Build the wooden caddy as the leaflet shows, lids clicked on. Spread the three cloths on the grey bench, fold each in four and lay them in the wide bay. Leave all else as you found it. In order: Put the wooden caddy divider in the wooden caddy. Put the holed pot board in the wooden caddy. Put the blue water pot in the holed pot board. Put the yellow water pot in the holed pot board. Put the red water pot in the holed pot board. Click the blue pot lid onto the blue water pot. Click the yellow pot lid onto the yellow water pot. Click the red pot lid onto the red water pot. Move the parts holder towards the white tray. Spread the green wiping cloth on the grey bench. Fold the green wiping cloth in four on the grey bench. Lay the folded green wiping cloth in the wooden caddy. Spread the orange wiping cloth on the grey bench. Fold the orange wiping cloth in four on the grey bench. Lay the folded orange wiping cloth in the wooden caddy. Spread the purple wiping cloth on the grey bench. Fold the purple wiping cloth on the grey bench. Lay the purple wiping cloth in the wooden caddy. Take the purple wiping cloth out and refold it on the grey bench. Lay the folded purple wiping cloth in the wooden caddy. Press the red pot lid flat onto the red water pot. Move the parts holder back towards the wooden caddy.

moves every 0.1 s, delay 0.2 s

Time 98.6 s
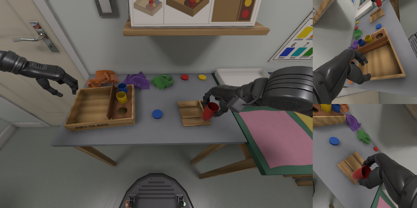C552 R550588315500600500464500593036t515519624i524570625m506571625r490543556l478542551e630547254 L405582332500600500409500459035t515478624i524429625m506428625r490460566l478461559e364551253 E500542

R463497504500494500500
R463497504500494500500
R463497504500494501500
R462496504500495501500e473493532
R462497503500495500500e471492531
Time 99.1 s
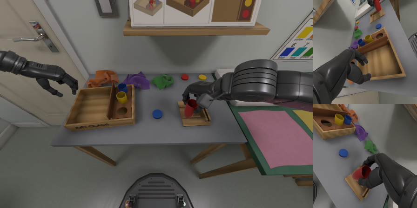C552 R531586318500600500454500589036t515519624i524570625m507571625r490543556l478542551e620544273 L405582332500600500409500459035t515478624i524429625m506428625r490460566l478461559e364551252 E500542

R462496503501494500500e469493529
R463498502501494500500
R463496502501494501500
R463496502500494501500
R464496501500493501500
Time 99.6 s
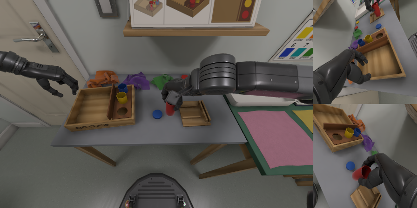C552 R513586320500600500446500584036t515519624i524570625m507571625r490543556l478542551e605542289 L405582332500600500409500459035t515478624i524429625m506428625r490460566l478461559e364551252 E500542

R464496501500493500500
R464496501500494500500
R463496500501494501500
R463496500501493501500
R463497501500493500500
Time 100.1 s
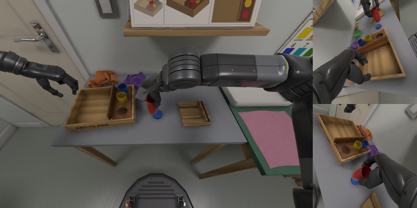C552 R492584321500600500436500577036t515519624i524570625m507571625r490543556l478542551e589540300 L405582332500600500409500459035t515478624i524429625m506428625r490460566l478461559e364551252 E500542

R463497501500494500500
R463498501501495501500
R463500502501495501500
R464502502500496501500
R468502502500497500500
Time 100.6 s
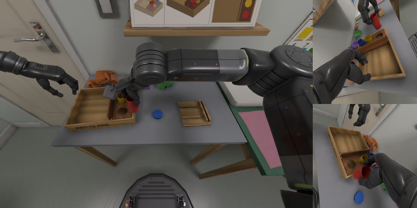C552 R472583322500600500428500570036t515519624i524570625m507571625r490543556l478542551e571540306 L405582332500600500409500459035t515478624i524429625m506428625r490460566l478461559e364551252 E500542

R476501501501498500500
R486500500
R495500500500499501500
hold
hold
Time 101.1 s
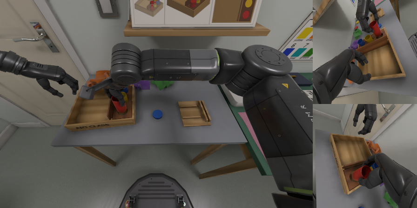C552 R459585324500600501425500566036t515519624i524570625m507571625r490543556l478542551e557540308 L405582332500600500409500459035t515478624i524429625m506428625r490460566l478461559e364551252 E500542

hold
hold
hold
R502498498
hold
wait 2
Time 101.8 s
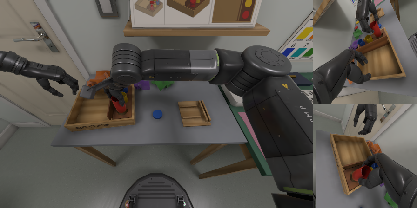C552 R459585324500600500425500566036t515519624i524570625m507571625r490543556l478542551e557541308 L405582332500600500409500459035t515478624i524429625m506428625r490460566l478461559e364551252 E500542

R501500499
R501502498
R501503498
R501503498500500499500
hold
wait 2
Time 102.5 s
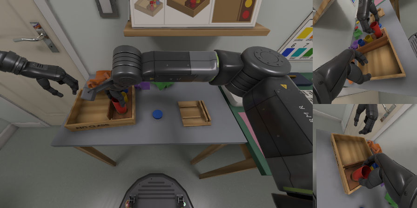C552 R459586323500600500425500566036t515519624i524570625m507571625r490543556l478542551e557541308 L405582332500600500409500459035t515478624i524429625m506428625r490460566l478461559e364551252 E500542

R501499499
R501501499
R501503499
R501503499
R501504499
R501504499
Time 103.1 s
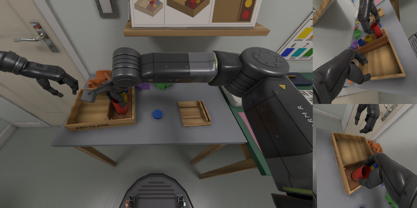C552 R459587323501600500425501566036t515519624i524570625m507571625r490543556l478542551e557542308 L405582332500600500409500459035t515478624i524429625m506428625r490460566l478461559e364551252 E500542

R501505499
R501504499
R501505499
R501505499
R501505499
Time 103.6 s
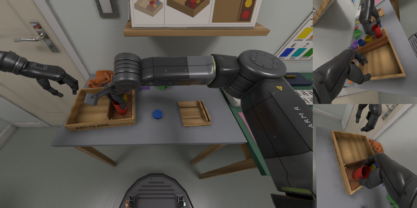C552 R459590323501600500425500566036t515519624i524570625m507571625r490543556l478542551e557543308 L405582332500600500409500459035t515478624i524429625m506428625r490460566l478461559e364551252 E500542

R501504499
R501505499
R501505499
R501505499
R501504499
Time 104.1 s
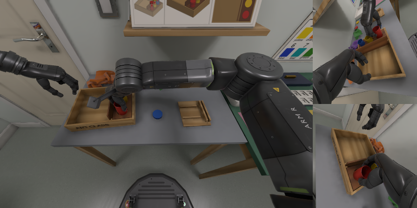C552 R459594323501600500425501566036t515519624i524570625m507571625r490543556l478542551e557545308 L405582332500600500409500459035t515478624i524429625m506428625r490460566l478461559e364551252 E500542

R501504499
R501505499
R501505499
R501504499
R501503499
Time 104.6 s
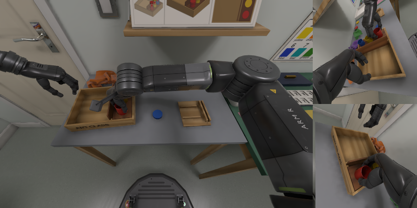C552 R459597323501600500425500566036t515519624i524570625m507571625r490543556l478542551e557547308 L405582332500600500409500459035t515478624i524429625m506428625r490460566l478461559e364551252 E500542

R501503499
R501503499
R501502499
R501502499
R501502499
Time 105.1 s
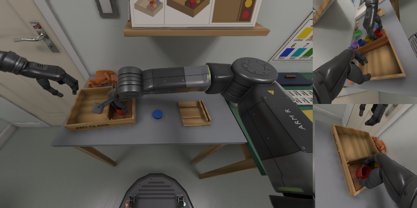C552 R459599323501600500425501566036t515519624i524570625m507571625r490543556l478542551e557548308 L405582332500600500409500459035t515478624i524429625m506428625r490460566l478461559e364551252 E500542

R501502499t500515497i500494499m499494498
R501499499
hold
hold
hold
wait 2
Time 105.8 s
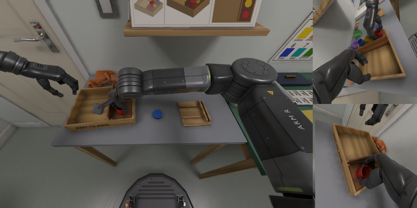C552 R459599323501600500425500566036t514520624i525570625m506571625r490543556l478542551e557548308 L405582332500600500409500459035t515478624i524429625m506428625r490460566l478461559e364551252 E500542

Rt500508499i499496499m500496499
Rt500501500i500499500m500499500
Rt500499500i500501500m500501500
Rt500499500i500502500m500502500
Rt500498500i500502500m500502500
Rt500498500i500503500m500503500
Rt500495500i500507500m500506500r500499502l500499501
Rt500497500r500498506l501498505
Ri499504500r500499504l500499504
Rt501500500m501501500r501497504l500499503
Rr501498504l500500502
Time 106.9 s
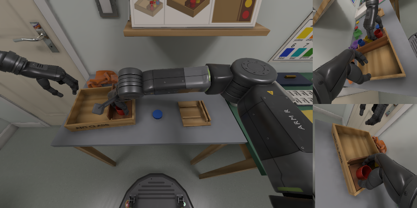C552 R459599323501600500425500566049t514514625i525578625m506578625r490542558l478540553e557548308 L405582332500600500409500459035t515478624i524429625m506428625r490460566l478461559e364551252 E500542

hold
Rr500500502l501500502
Rr499500502
Rl500500502
Rr500501501l500500502
Rr500501501
hold
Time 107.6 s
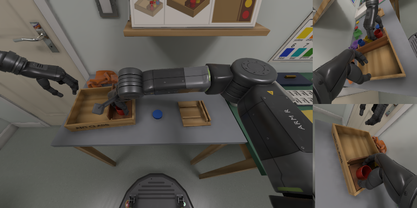C552 R459599323501600500425500566050t515514624i524579625m507579625r490540565l478540558e557548308 L405582332500600500409500459035t515478624i524429625m506428625r490460566l478461559e364551252 E500542

hold
R501495499
R501491499
R501486499
R501484499
R501483499
R501484500
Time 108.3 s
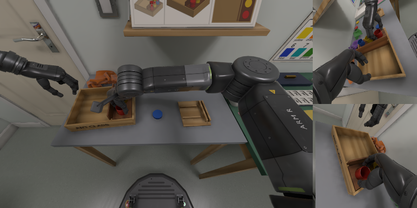C552 R459596323501600500425500566050t515514624i524579625m507579625r490540566l478540559e557547308 L405582332500600500409500459035t515478624i524429625m506428625r490460566l478461559e364551252 E500542

R501486499
R501490499
hold
hold
hold
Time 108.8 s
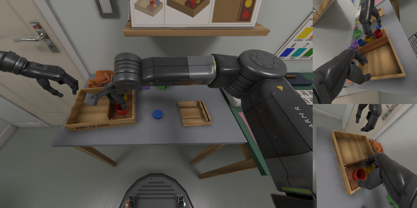C552 R459590323501600500425500566050t515514624i524579625m507579625r490540566l478540559e557543308 L405582332500600500409500459035t515478624i524429625m506428625r490460566l478461559e364551252 E500542

R509499499500502500500t500495500i500506500m500506500
R517499498500503501500t500490500i500511500m500511500
R527500499500504501500
R532501499500505500500
R534502500500505500500
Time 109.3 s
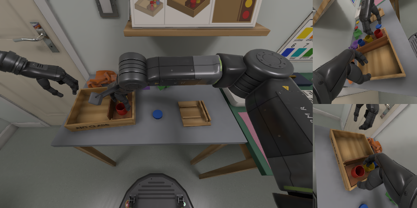C552 R464589323500600500427500568065t515507625i524587626m507587625r490540566l478540559e560543308 L405582332500600500409500459035t515478624i524429625m506428625r490460566l478461559e364551252 E500542

R534503500499505500500t500499500
R533505501499506500500
R533507503500506500500
R534510504500506500500
R533514504500506500500
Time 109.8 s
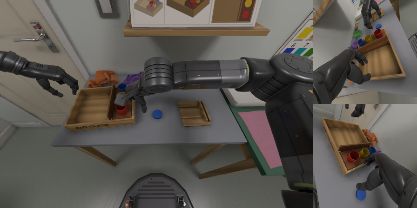C552 R479591323499600499433500574072t515503624i524590626m507590625r490540566l478540559e575544305 L405582332500600500409500459035t515478624i524429625m506428625r490460566l478461559e364551252 E500542

R530517504500507499500
R526519504500506499500
R521522502500504500500
R517524501500502500500
R511522500500501500500
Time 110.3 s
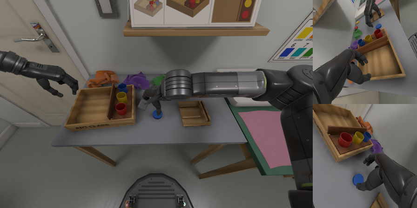C552 R494599326500600500442500581072t515503625i524590626m507590625r490540566l478540559e588549301 L405582332500600500409500459035t515478624i524429625m506428625r490460566l478461559e364551252 E500542

R506516500
R503509499
hold
hold
hold
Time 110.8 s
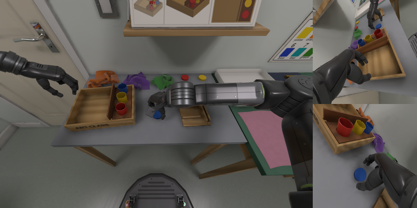C552 R499609326500600500443500582072t515503625i524590626m507590625r490540566l478540559e593555298 L405582332500600500409500459035t515478624i524429625m506428625r490460566l478461559e364551252 E500542

R501500499
R501502499
R501504499
R501504500
R500504500
R500505500
R501505499
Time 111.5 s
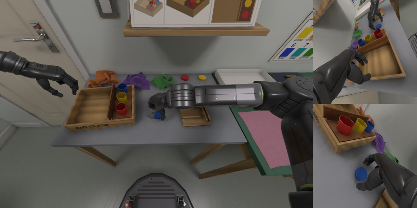C552 R499611326500600500443500582072t515503625i524590626m507590625r490540566l478540559e593556298 L405582332500600500409500459035t515478624i524429625m506428625r490460566l478461559e364551252 E500542

R501505499
R501504499
R501503500
hold
hold
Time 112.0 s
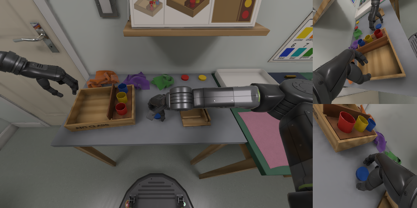C552 R499614326500600500443500582072t515503625i524590626m507590625r490540566l478540559e592557298 L405582332500600500409500459035t515478624i524429625m506428625r490460566l478461559e364551252 E500542

Rm500499500
Rt500504500i500496500m500495500
hold
Rt500504500i500496500m500495500
Rt500504500i500495500m500495500
Rt500504500m500495500
Rt500504500i500495500m500495500
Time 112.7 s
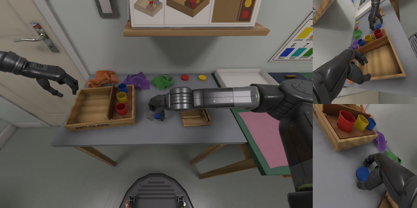C552 R499614327500600500443500582063t515507625i524585625m507585625r490540566l478540559e592558298 L405582332500600500409500459035t515478624i524429625m506428625r490460566l478461559e364551252 E500542

Rt500504500i500495500m500495500
Rt500504500i500495500m500495500
Rt500504500i500495500m500495500
Rt500504500i500495500m500496500
Rt500499500i500495500m499500500
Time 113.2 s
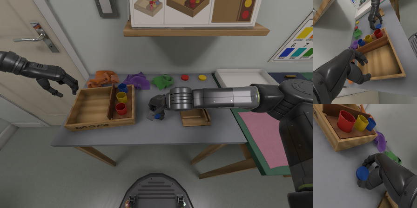C552 R499614327500600500443500582049t515513625i524578626m507577625r490540566l478540559e592558298 L405582332500600500409500459035t515478624i524429625m506428625r490460566l478461559e364551252 E500542

Rt500499500i500494500m500501500
Rt500504500i500498500m500498500
Rt501513499i500497499m500495499r500500498l501500498
Rt501519497i499494498m500492498r500500497
Rt501518497i499492498m500492498r500500497l501500497
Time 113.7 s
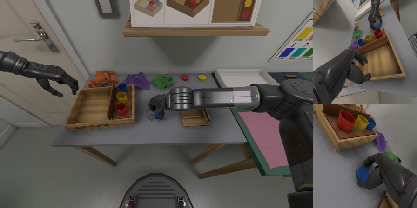C552 R499614327500600500443500582046t515514625i524573626m506575625r490540566l478540559e592558298 L405582332500600500409500459035t515478624i524429625m506428625r490460566l478461559e364551252 E500542

Rt501518497i499490499m500490498r500500497
Rr500500497l500500498
Rr500500497l500500498
Ri499491498r500500497l500500498
hold
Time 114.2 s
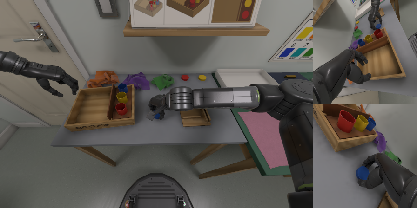C552 R499614327500600500443500582043t515516624i524573626m506574625r490540561l479540555e592558298 L405582332500600500409500459035t515478624i524429625m506428625r490460566l478461559e364551252 E500542

R501495499r500501497l500501498
R500488499
R498479501
R496474503r500501499l500501498
R492471507
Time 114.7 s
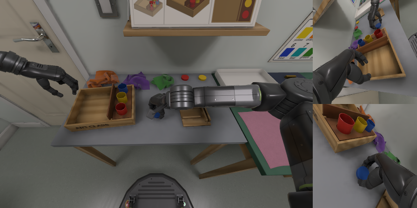C552 R499611326500600500443500582043t515516625i524573625m506574625r490541557l478541552e592556298 L405582332500600500409500459035t515478624i524429625m506428625r490460566l478461559e364551252 E500542

R488472510
R484474513r499501499
R481476514501500500500
R479480515
R478484515
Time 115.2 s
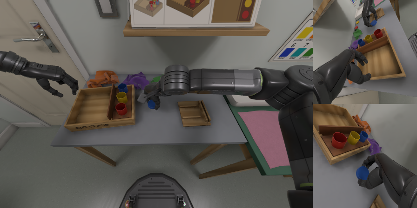C552 R493598332500600500443500582043t515516625i524573625m506574625r490542556l478542551e587549301 L405582332500600500409500459035t515478624i524429625m506428625r490460566l478461559e364551252 E500542

R478487515
R477488515
R476489515
R475491516
R474493516
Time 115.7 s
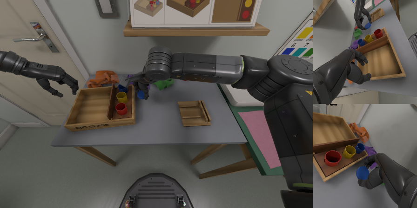C552 R481591340500600500443500582043t515516625i524573625m506574625r490542556l478542551e575545305 L405582332500600500409500459035t515478624i524429625m506428625r490460566l478461559e364551252 E500542

R474495515
R474497515
R474498515
R474501514
R474502513
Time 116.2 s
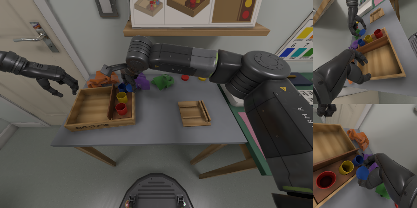C552 R467588349500600500443500582042t515516625i524573625m506574625r490542556l478542551e560544308 L405582332500600500409500459035t515478624i524429625m506428625r490460566l478461559e364551252 E500542

R478503511
R483502508
R491501504
hold
hold
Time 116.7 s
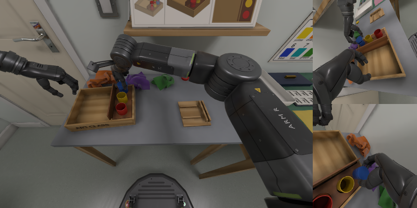C552 R456590355500600500443500582042t515516625i524573625m506574625r490542556l478542551e546545308 L405582332500600500409500459035t515478624i524429625m506428625r490460566l478461559e364551252 E500542

R501499499
hold
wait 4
R501499499501500499500t503526494i498487497m500487496r500501500
R500499499503500499500t503529493i498486497m500486495
R500500499t503531492i498484496m499484495
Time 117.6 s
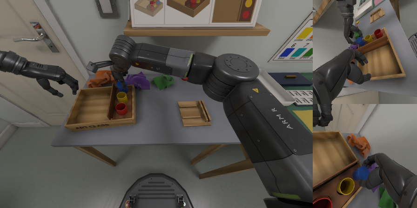C552 R455590355500600500443500582042t515516625i524573625m506574625r490542556l478542551e544545307 L405582332500600500409500459035t515478624i524429625m506428625r490460566l478461559e364551252 E500542

R501500499502499500500
R501500500
R501500500500500500500
R501501499
R501501499
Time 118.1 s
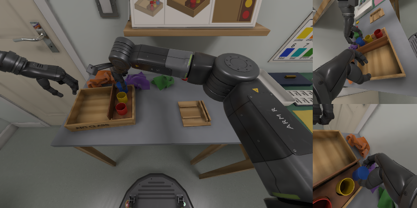C552 R455591355501600504443498582041t516517624i524573625m506574625r490543556l478542551e544545307 L405582332500600500409500459035t515478624i524429625m506428625r490460566l478461559e364551252 E500542

R501501499
hold
R501500499
R501500499
R501501499
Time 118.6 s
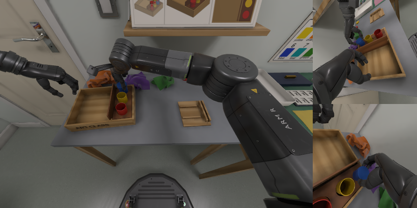C552 R455592356501600503443498582041t516517625i524573625m506574625r490543556l478542551e544546307 L405582332500600500409500459035t515478624i524429625m506428625r490460566l478461559e364551252 E500542

hold
R501501499
hold
R501501499
hold
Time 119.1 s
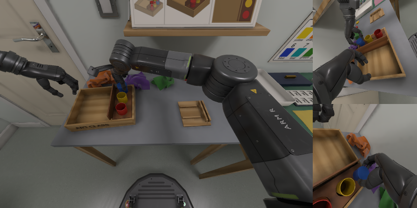C552 R455593356501600503443498582041t516517625i524573625m506574625r490543556l478542551e544546307 L405582332500600500409500459035t515478624i524429625m506428625r490460566l478461559e364551252 E500542

R501501499t501530492i497484496m501485495
hold
R501501499
hold
R501501499
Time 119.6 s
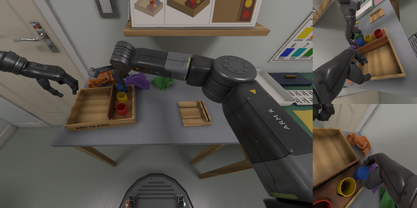C552 R455594356501600503443498582042t515517624i524573625m507574625r490543556l478542551e544546308 L405582332500600500409500459035t515478624i524429625m506428625r490460566l478461559e364551252 E500542

hold
R501501499
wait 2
R502502499
R502505499
R502506499
R501507499
R501508499
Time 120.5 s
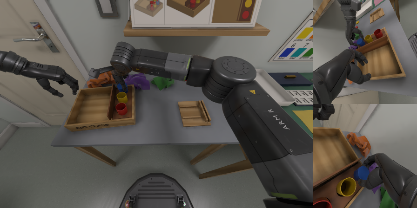C552 R455594356501600504443498582042t515516624i524572625m507574625r490543556l478542551e544547308 L405582332500600500409500459035t515478624i524429625m506428625r490460566l478461559e364551253 E500542

R502508499
R502508499
hold
R502509499
hold
R502509499t504531492i498485497
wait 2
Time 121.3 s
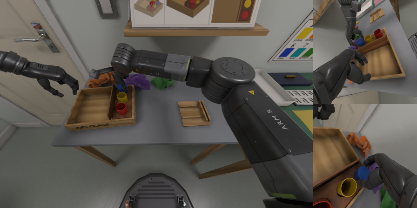C552 R455595356500600504443497582042t515516624i523572625m507573625r490543556l478542551e544547308 L405582333500600500409500459035t515478624i524429625m506428625r490460566l478461559e364551253 E500542

hold
R501502499
R502504499
R502503499
R502499498
R502496499
R502493499
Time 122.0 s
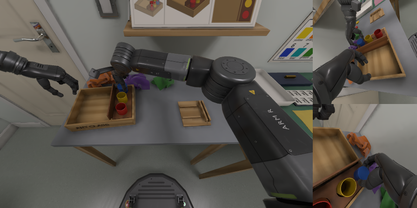C552 R455594356501600504443498582042t516516624i523572625m507573625r490543556l478542551e544547308 L405582332500600500409500459035t515478624i524429625m506428625r490460566l478461559e364551253 E500542

R501492499
R501493498
hold
hold
hold
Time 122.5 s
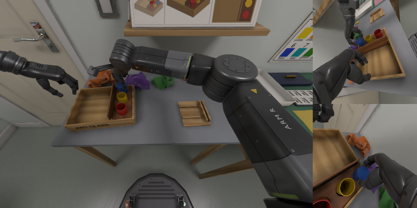C552 R455592356501600503443498582042t516516624i523572626m507573625r490543556l478542551e544546307 L405582332500600500409500459035t515478624i524429625m506428625r490460566l478461559e364551252 E500542

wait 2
R501494499
R501491499
hold
R501497499
hold
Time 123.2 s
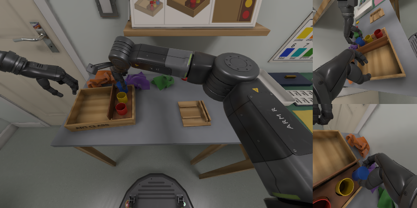C552 R455590356501600503443498582042t516516624i523572626m507573625r490543556l478542551e544545307 L405582332500600500409500459035t515478624i524429625m506428625r490460566l478461559e364551252 E500542

hold
Rt501531492
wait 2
R501500499
R501502499
R501503499
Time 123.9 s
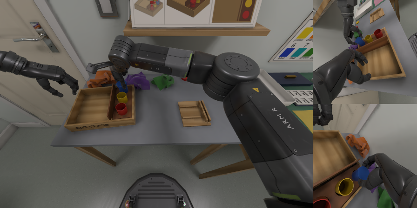C552 R455590356501600503443498582042t515516624i523572626m507573625r490543556l478542551e544544307 L405582332500600500409500459035t515478624i524429625m506428625r490460566l478461559e364551252 E500542

R501504499
R501504499
R501504499
R501503499
R501502499
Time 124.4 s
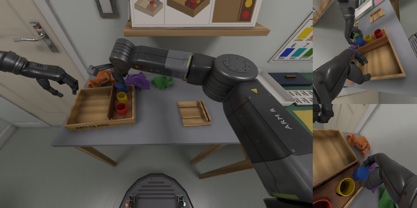C552 R455592356501600503443498582042t515516624i523572626m507573625r490543556l478542551e544546307 L405582332500600500409500459035t515478624i524429625m506428625r490460566l478461559e364551252 E500542

R501502498
R501502499
R501501499
R501501499
hold
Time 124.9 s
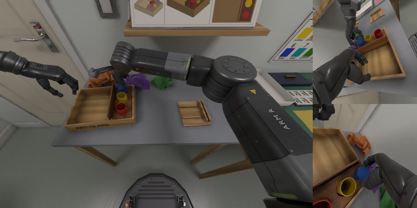C552 R455594356501600503443498582042t515516624i523572626m507573625r490543556l478542551e544547308 L405582332500600500409500459035t515478624i524429625m506428625r490460566l478461559e364551252 E500542

R501499499
hold
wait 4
Rt503528494i499487497m499487496
Rt501513499i499494499m500494499
Rt500499500i499500500m501500500
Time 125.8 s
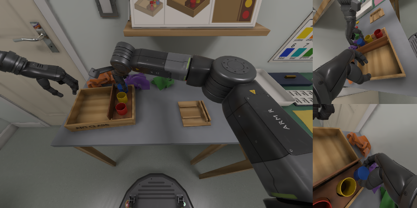C552 R455594356501600503443498582042t515516624i524572626m507573625r490543556l478542551e544547308 L405582332500600500409500459035t515478624i524429625m506428625r490460566l478461559e364551252 E500542

Ri499501500m501501500
R501499499t500499500i500502500m500502500
Rt500499500i500502500m500502500
Rt500497500i500504500m500504500
Rt500497500i500507500m500505500r500498503l500499504
Rt500499500m499504500r500497504l500499503
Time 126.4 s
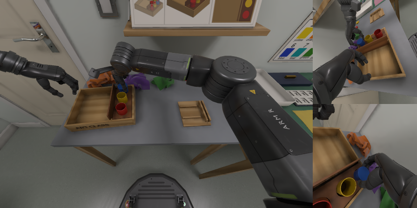C552 R455594356501600503443498582047t515513625i523574626m507576625r490543556l478542551e544547308 L405582332500600500409500459035t515478624i524429625m506428625r490460566l478461559e364551252 E500542

Rt500501500r500498507l501498505
Rl500500503
Rr500500504l500501503
Rl500500502
Rr500500502
